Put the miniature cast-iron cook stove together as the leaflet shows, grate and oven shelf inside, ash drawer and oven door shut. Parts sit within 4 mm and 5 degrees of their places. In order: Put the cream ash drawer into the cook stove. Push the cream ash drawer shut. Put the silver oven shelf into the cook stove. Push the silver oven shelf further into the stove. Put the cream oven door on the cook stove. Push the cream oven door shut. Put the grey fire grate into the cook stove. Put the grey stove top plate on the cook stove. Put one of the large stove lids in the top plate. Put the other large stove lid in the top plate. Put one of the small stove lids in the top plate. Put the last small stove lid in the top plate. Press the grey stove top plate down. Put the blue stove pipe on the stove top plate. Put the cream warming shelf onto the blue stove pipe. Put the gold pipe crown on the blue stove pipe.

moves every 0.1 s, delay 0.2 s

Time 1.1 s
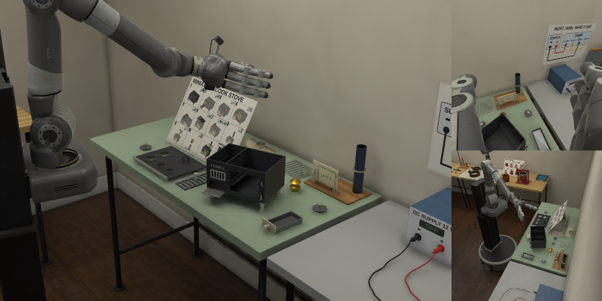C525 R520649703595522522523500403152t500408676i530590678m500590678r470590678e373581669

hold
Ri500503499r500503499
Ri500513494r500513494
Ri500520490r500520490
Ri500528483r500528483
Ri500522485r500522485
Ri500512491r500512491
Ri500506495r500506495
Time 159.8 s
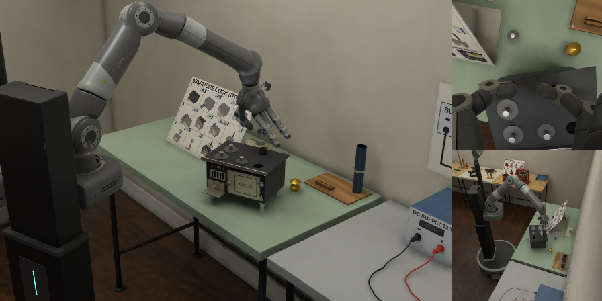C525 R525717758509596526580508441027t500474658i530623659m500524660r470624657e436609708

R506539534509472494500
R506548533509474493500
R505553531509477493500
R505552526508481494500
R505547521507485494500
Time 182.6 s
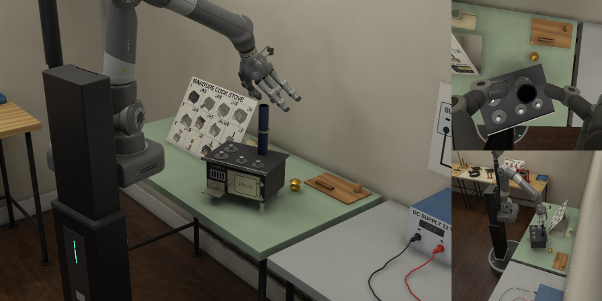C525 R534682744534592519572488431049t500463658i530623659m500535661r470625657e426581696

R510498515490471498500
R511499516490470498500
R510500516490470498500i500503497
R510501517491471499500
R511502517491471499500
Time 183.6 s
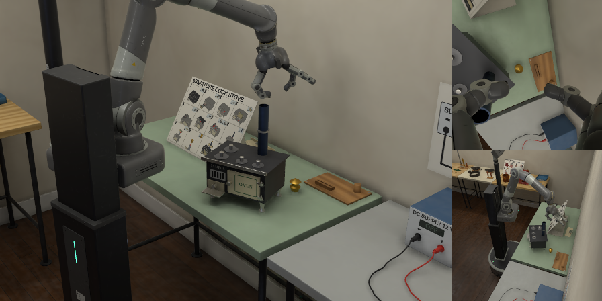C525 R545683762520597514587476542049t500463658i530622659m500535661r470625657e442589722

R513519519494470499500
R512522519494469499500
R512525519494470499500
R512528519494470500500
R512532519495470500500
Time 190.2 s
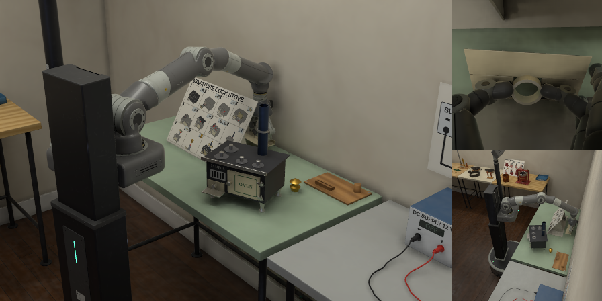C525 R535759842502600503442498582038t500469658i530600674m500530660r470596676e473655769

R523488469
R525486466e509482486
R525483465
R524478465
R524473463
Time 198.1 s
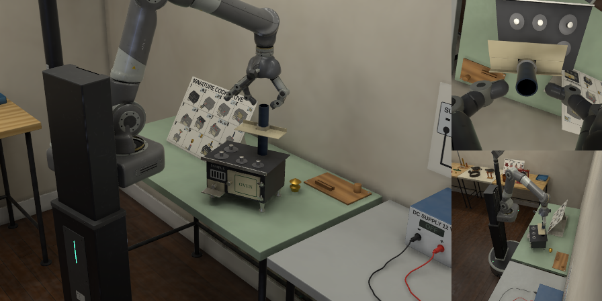C525 R530682738500600503414499550053t500461661i530624657m500537663r470625657e441584704

R531498509500513505500
R540517512500519507500
R542534513499524509500
R539546513499525509500e555536528
R534552511499525508500e549538525
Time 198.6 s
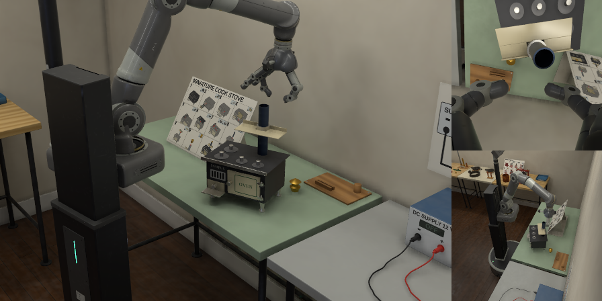C525 R546684743490599503432491573052t500461661i530624657m500537663r470625657e461593713

R528556509498525508500
R524558506497524508500
R521560505497524508500
R517561503497525508500
R511562500496525508500
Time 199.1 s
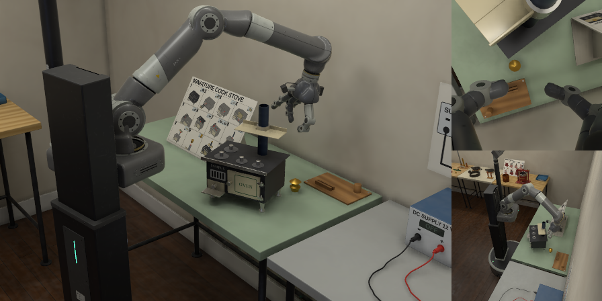C525 R561714748475597506474487596052t500461661i530624657m500537663r470625657e486617724

R506562498495524509500
R499558496495523509500
R494550493495521508500e514532505
R491537492496516506500
R492525495497511504500
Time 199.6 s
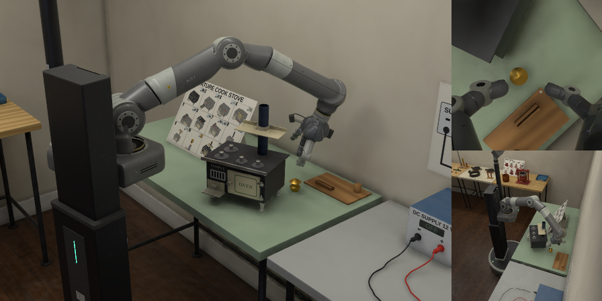C525 R563745746462592511520497598052t500461661i530624657m500537663r470625657e500641727

R495512497
R498504498500502500500
hold
hold
R500511501
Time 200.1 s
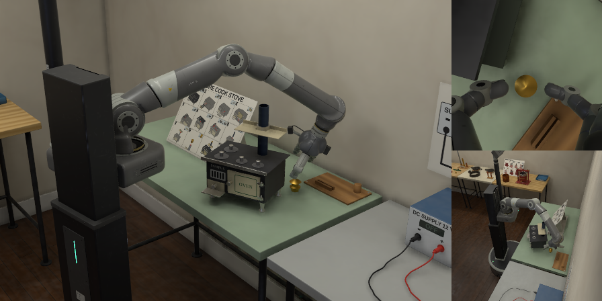C525 R560752745459590513530500595052t500461661i530624657m500537663r470625657e501644727

R500521501500499500500
R500525500
R500522500
R500518500500500499500
R500515500
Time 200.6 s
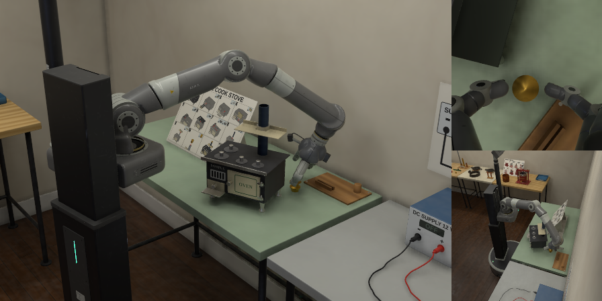C525 R560762745459590512529500596052t500461661i530624657m500537663r470625657e504650727

R500509500
hold
hold
hold
Rt500503497m500495497
Rt500504497
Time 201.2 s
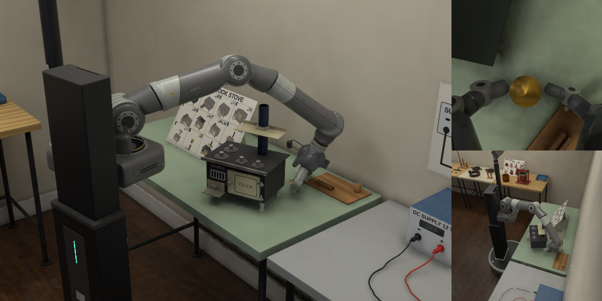C525 R560766745460591512529500596052t500461661i530624657m500537663r470625657e504652727

Rt500504498m500495498
Rt500503499m500495499
Rt500502500m500495500
Rt500502500m500495500
Rt500497501m500495500
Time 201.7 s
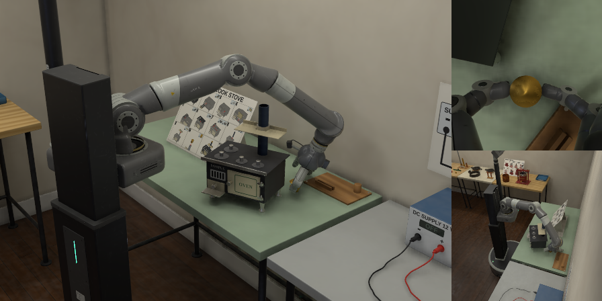C525 R560766745460591512529500596040t500466657i530624657m500529660r470625657e504652727

Rm500495500
Rt500497501m500495500
Rm500495500
Rm500495500
Rm500495500
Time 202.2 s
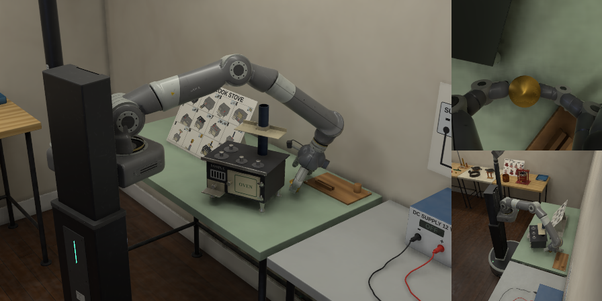C525 R560766745460591512529500596036t500464659i530624657m500522660r470625657e504652727

Rm500495500
Rt500502499i500499501m500497498
Rt500505498i500493506m500494496r500496503
Rt500504499m500496497r500491507
Rt500504498i500492506m500495497
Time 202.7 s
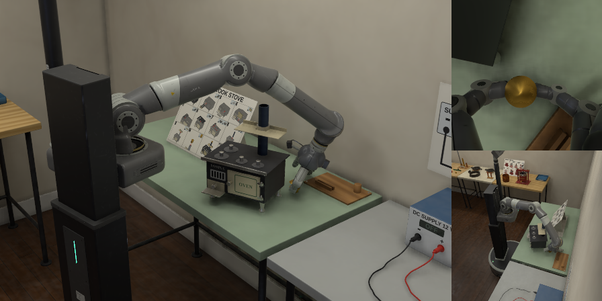C525 R560766745460591512529500596031t500464658i530623658m500518660r470623658e504652727

R500497500i500492506r500492506
R500492500i500492506r500492506
R500486500i500492505r500492505
R500481500i500492505r500492505
R500480500i500492505m500494497r500492505
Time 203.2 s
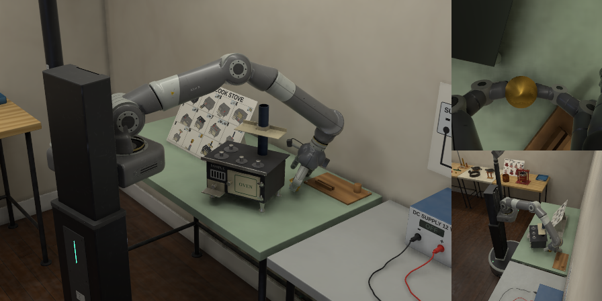C525 R560763745460591512529500596031t500464658i530611668m500519660r470610668e504650727

R500483500t500505498i500492505m500493496r500492505
R500490500t500506498i500492505m500491496r500492505
Rt500507497i500494503m500490495r500494503
Rt500508497m500489494
Rt500509497m500487494
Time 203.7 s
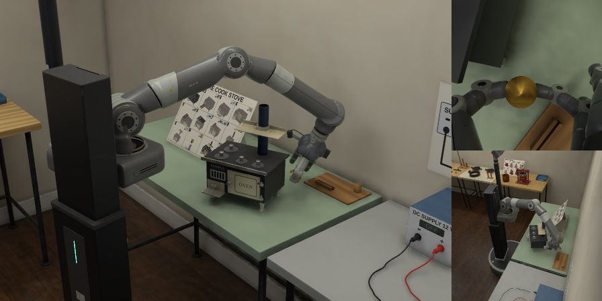C525 R560756745460591512529500596031t500464658i530598675m500518660r470598675e502645727

R501498500i500498501r500497501
R506488500500504500500i500498501
R511474499500508500500
R517459498500512500500
R520449498500515500500e498487492
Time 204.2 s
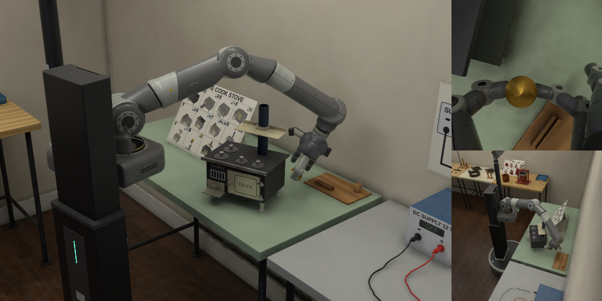C525 R563750745461591515535500594031t500464658i530596676m500518660r470595676e502644725

R519442498500518501500e495484492
R515438499500521501500
R509436498500524500500
R502435499501526500500
R493436499501528500500
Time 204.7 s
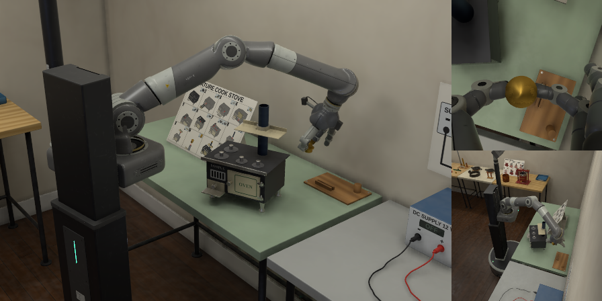C525 R572719744469591528566500575031t500464658i530596676m500518660r470595676e498632721

R484440499500529501500
R473447500500530501500e450448505
R466455500500530500500e441450505
R461464500500529500500
R459471499500529500500
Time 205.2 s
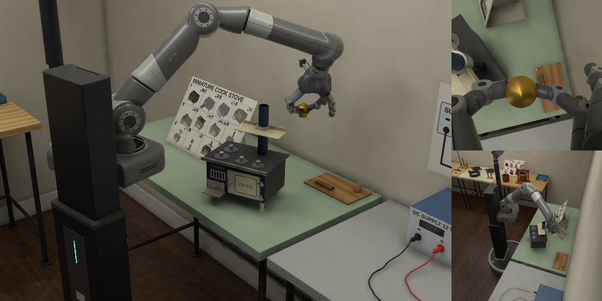C525 R562688745489591541596499527031t500464658i530596676m500518660r470595676e473604721

R459478498500527501500
R460484498500526501500
R464490498499524501500
R469494497499522501500
R474497497499520501500
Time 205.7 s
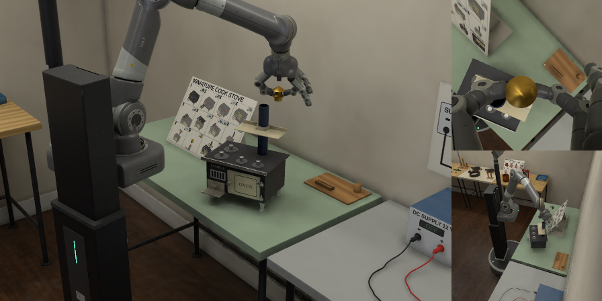C525 R539677744513590541596499471031t500464658i530596676m500518660r470595676e439585711

R477498497500520500500
R481500497500521500500
R485501496500522501500
R490502495499523501500e484499480
R498503494499525500500e488499493
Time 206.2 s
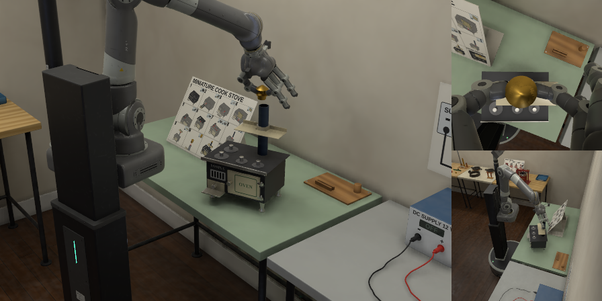C525 R529677742526590534579500439031t500464658i530596676m500518660r470595676e423581688

R505504493500525500500
R508504494500519500500
R509503495500513500500
R505501498
hold
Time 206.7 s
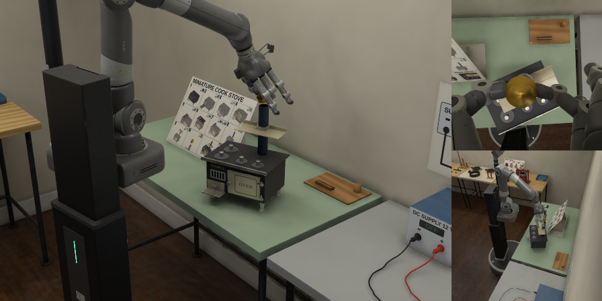C525 R532679738537590521551499414031t500464658i530596676m500518660r470595676e421581688

hold
R500502500
R500505500
R500508500
R500508499
R500508499
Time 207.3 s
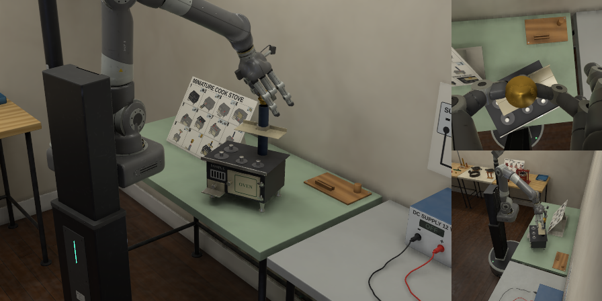C525 R532680738537590521550499413031t500464658i530596676m500518660r470595676e421581689

R500507500
R500507500
R499506500
R500504500
R500501500
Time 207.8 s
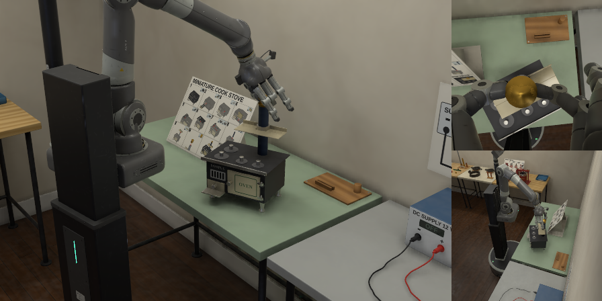C525 R532685738537590521550499413031t500464658i530596676m500518660r470595676e423581691

hold
hold
Rt500504499m500493497
Rt500499500m500499500
Rt500498503m500501500
Rt500498504m500503500
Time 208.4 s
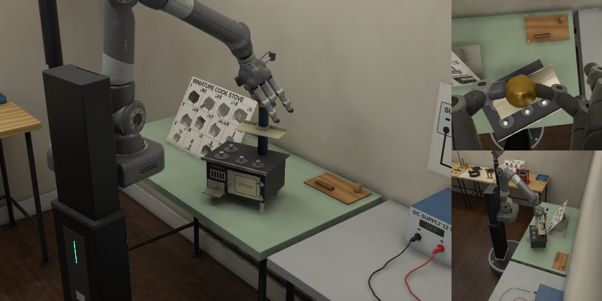C525 R532685738538590521550499413031t500464658i530596676m500518660r470595676e423581691

Rt500496507m500505500
Rt500493512i500508496m500513500r500508496
Rt500486514i500517490m500524515r500519490
Rt500488510i500517490r500520488
Rt500494504i500516489r500516489
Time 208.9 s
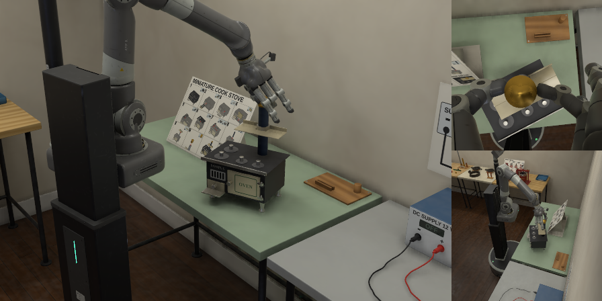C525 R532685738538590521550499413053t500455671i530603673m500531664r470603673e423581691

Rt500500501i500514489r500510492
Rt500504500i500511491r500509492
Rt500505496r500507495
Rt500505496
Ri500502499
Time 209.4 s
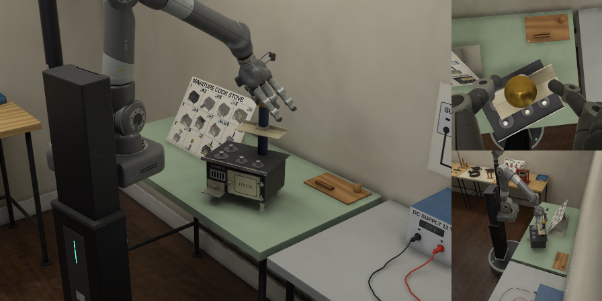C525 R532685738538590521550499413070t500452675i530623658m500545675r470623658e423581691

R499496501
R498489503
R498481502
R498475499
R495477490
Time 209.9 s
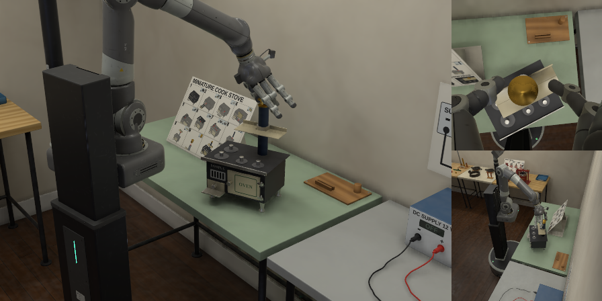C525 R531680739538590521550499413068t500453673i530625657m500545675r470624657e421581688

R491485480
R488492471
R486495466
R486497468
R490498477
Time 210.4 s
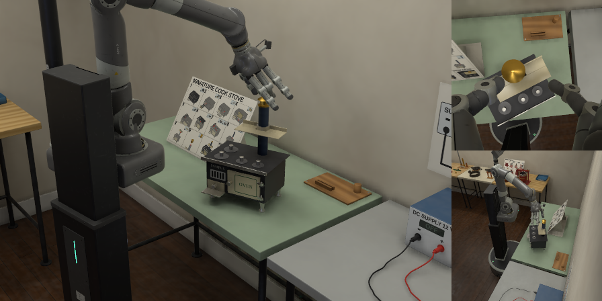C525 R525672725538590521550500413068t500453673i530625657m500545675r470624657e412582677

R493499484e489502495
R494499485e487500505
R494499485e485499513
R494499486e486499516
R495499487e488499518
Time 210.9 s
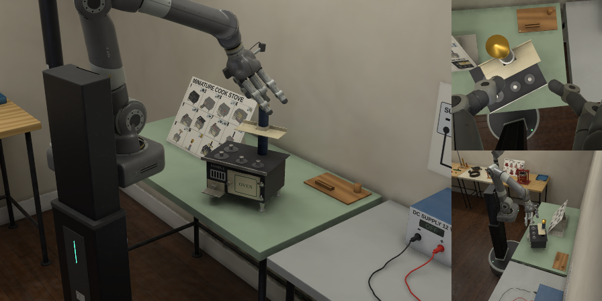C525 R521672716538590521550499413068t500453673i530625657m500545675r470624657e404583675

R496499488e489499519
R497500493e494500513
Re498500505
R500500500
hold
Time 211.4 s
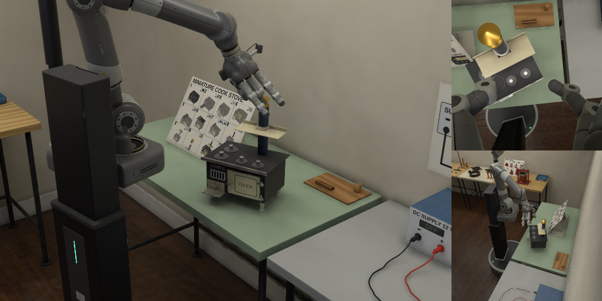C525 R519671712538590521550499413068t500453673i530625657m500545675r470624657e399583682

hold
hold
hold
hold
hold
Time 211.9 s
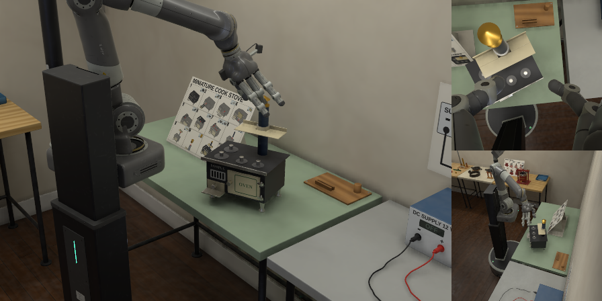C525 R519671712538590521550499413068t500453673i530625657m500545675r470624657e399583682

hold
hold
hold
hold
hold
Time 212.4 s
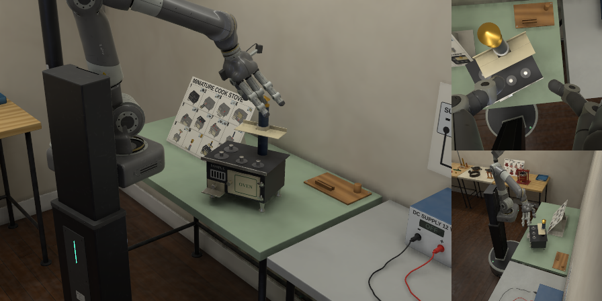C525 R519671712538590521550499413068t500453673i530625657m500545675r470624657e399583682

done
